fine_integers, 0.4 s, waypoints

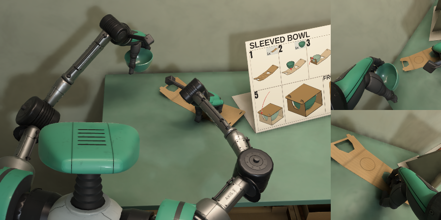R 728 -173 -5, 1 1 -100, 90 -43 0, 13, tips 16 27 106, 18 65 107, 6 44 75, -10 40 66, -22 39 60. L 734 53 189, 6 -2 -100, -98 19 -6, 91, tips 15 8 124, 21 -99 125, 4 -97 125, -12 -92 121, -28 -93 108. Base. Camera -504 -328 1176, 71 17 -68, 23 -97 1
72780,-17288,-453,-26507,-16770,-229,1253,1624,2678,10647,1753,6489,10745,633,4373,7461,-981,3967,6615,-2163,3891,5989,73385,5330,18890,-19807,23938,-762,9131,1519,835,12419,2115,-9924,12483,390,-9669,12540,-1248,-9177,12149,-2797,-9320,10781,0,0,0

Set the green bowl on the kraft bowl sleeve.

72827,-17386,-1353,-26497,-16775,-106,982,1739,2772,10491,1849,6023,10548,633,4374,7161,-981,3967,6315,-2063,3891,5689,73575,5273,18830,-19810,23945,-742,7597,1571,-487,12722,2051,-8795,12685,404,-9291,12543,-1248,-9155,12150,-2796,-9319,10789,16,0,-1
